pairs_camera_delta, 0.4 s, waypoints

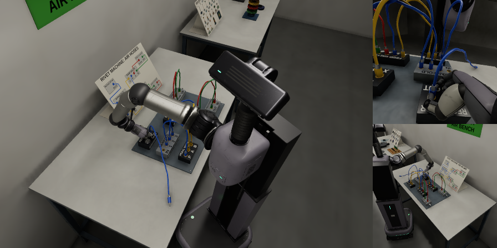R -189 49 1359, 45 20 87, 70 53 -48, 3, tips 17 27 90, 15 48 92, 5 38 53, -8 36 46. Base. Camera 1118, 4 -65 -76

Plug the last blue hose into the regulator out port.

position x=-13 y=+6 z=-13 rotation rx=-1.4 ry=+1.0 rz=-0.9 grip=+10 thumb thumb_x=+0 thumb_y=-7 thumb_z=+0 index index_x=+0 index_y=+8 index_z=+0 middle middle_x=+0 middle_y=-1 middle_z=+2 ring ring_x=+0 ring_y=-1 ring_z=+2 | base forward=+0 left=+0 turn_left=+0.0
